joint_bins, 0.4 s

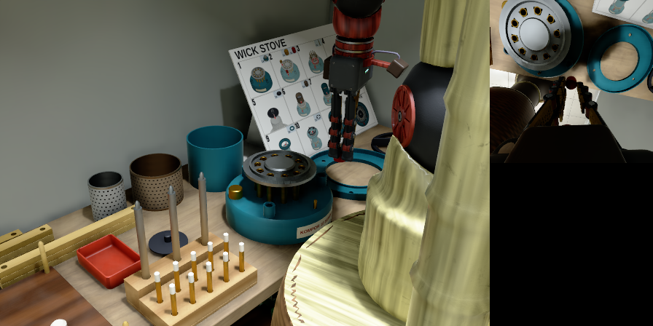R joints 49 6 33 110 0 29 -58, 331 -340 151, 1 -2 -100, 17 -99 2, 23. Torso joints 266. Camera -80 435 564, 57 -68 -46, -77 -64 -1

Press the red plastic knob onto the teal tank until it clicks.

105 104 132 155 128 121 151 19 128
